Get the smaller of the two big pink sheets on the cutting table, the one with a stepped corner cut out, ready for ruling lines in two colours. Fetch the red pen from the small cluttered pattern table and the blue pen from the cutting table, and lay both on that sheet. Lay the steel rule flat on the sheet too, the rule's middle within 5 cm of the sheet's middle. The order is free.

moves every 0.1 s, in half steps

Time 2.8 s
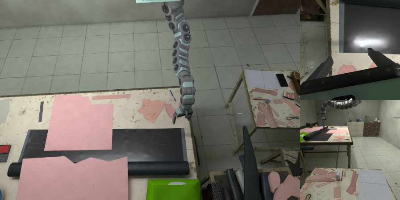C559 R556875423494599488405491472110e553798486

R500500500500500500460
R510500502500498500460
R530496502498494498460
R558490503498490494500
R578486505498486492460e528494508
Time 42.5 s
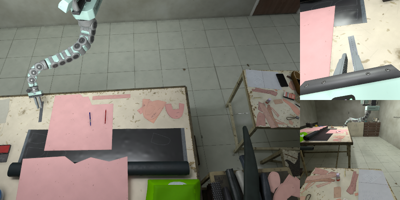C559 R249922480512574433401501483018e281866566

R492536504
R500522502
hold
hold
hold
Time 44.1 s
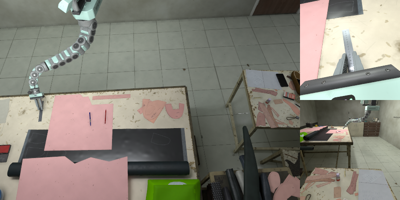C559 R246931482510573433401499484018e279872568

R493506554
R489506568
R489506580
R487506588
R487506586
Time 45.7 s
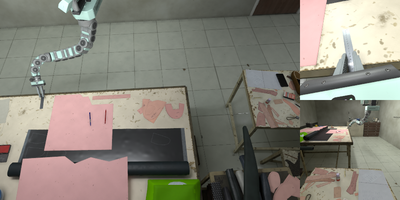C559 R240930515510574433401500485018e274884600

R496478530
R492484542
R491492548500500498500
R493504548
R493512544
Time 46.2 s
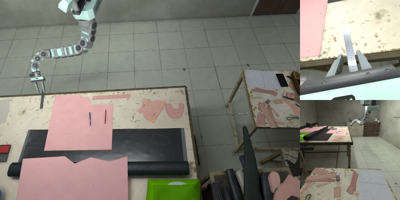C559 R239927526510574434401500485042e272883610

R494520530
R496524514
R500522502
R500516500
R500508502
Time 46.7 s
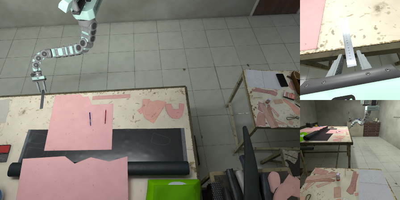C559 R238932530511574433401500485042e272886614

hold
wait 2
R500500500500500500460
R500500500500500500460
R500500500500500500460
R500500500500500500462
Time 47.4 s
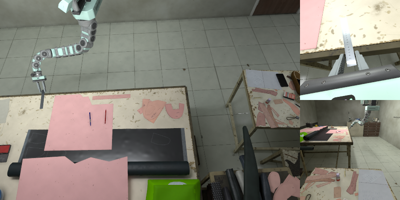C559 R238933530511574433401500485033e272887614

hold
hold
hold
R500490500
R502478498
R508462492
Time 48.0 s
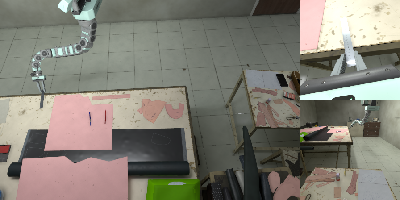C559 R238931530510574434401500485027e272886614

R516450486e496480498
R536448470e500484490
R553452455e510488484
R571460445500498498500
R579468441
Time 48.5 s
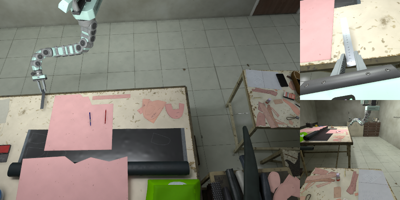C559 R249918521510574434401500484027e274881611

R581476439
R585482439
R585486441
R587488441500498500500
R587490441
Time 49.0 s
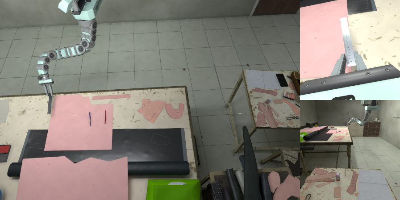C559 R271914506511575434401500484027e282880601

R587494443
R589498447e536508458
R591500447
R591502447498498500500
R591506449
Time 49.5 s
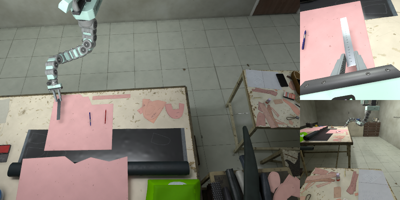C559 R295913491511575435401500483027e292881589

R591508451500498500500
R591510451
R593512453
R593516457
R594522459
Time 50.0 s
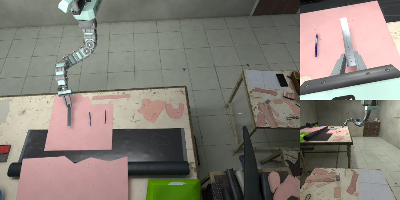C559 R317916480512575435402500482027e307882577

R590528459500498500500
R578536465
R564542473
R542544484
R520542492
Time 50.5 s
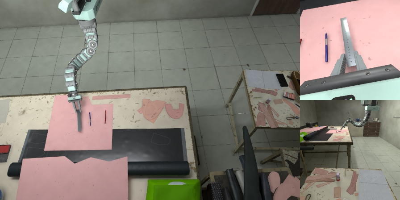C559 R338926470513575435402500481027e321888570

R502532498
R498520500
R500508500
R500502500e502512498
hold
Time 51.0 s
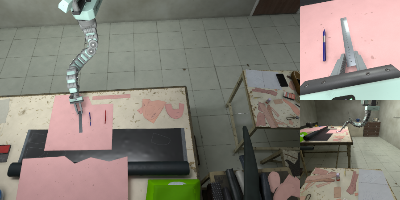C559 R338931470512575435402500481027e322891571

hold
hold
hold
R500500500500500500533
hold
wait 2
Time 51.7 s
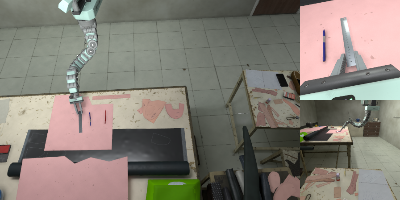C559 R338931470512575435402500481030e322892570

hold
hold
hold
hold
R500498500
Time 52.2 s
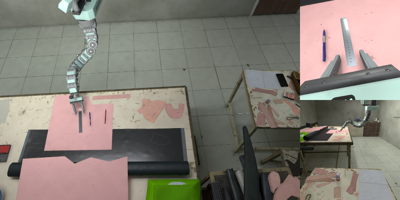C559 R338931470512575435402500481060e322892570

R500484500
R500468502
R500446504
R498428508
R496412516
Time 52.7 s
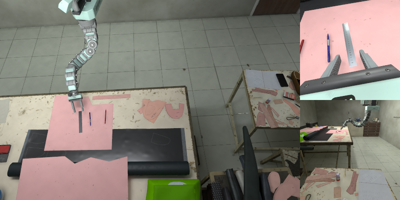C559 R338921471512575435402500482060e320886570

R494406526502500500500
R492418538
R492434540
R492462538502500500500
R494478530
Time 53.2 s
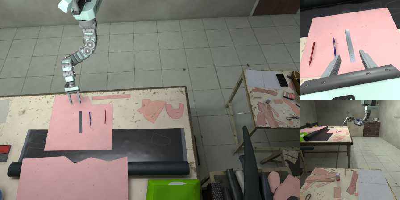C559 R336902480511575435402499482060e313874573

R498492518
Re498506496
hold
hold
hold
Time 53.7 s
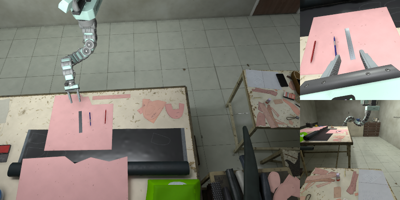C559 R336901482512576436402500482060e311874573

hold
hold
R502498500
hold
hold
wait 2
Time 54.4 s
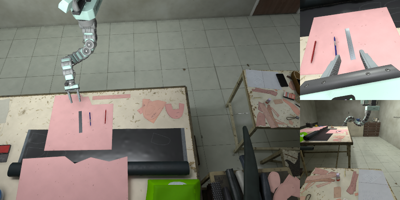C559 R336901482512576436402500482060e311874573

hold
hold
hold
hold
hold
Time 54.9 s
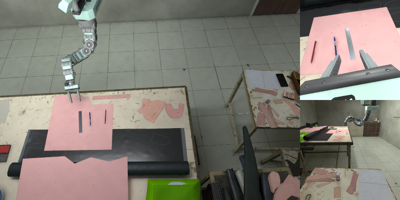C559 R336901482512576436402500482060e311874573

done
